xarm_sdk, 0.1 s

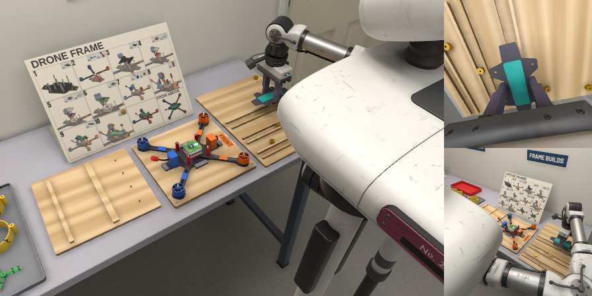R 678 -214 74, 0 0 -100, 100 1 0, 43. Base. Camera -48 486 800, 58 -41 -70, -56 -83 2
arm.set_servo_cartesian([678.4, -214.3, 74.1, 180.0, 0.0, 90.6])
arm.set_gripper_position(332)
base.move(0.0, 0.0, 0.0)

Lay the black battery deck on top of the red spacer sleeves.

arm.set_servo_cartesian([669.0, -155.7, 88.1, 180.1, 0.0, 90.6])
arm.set_gripper_position(262)
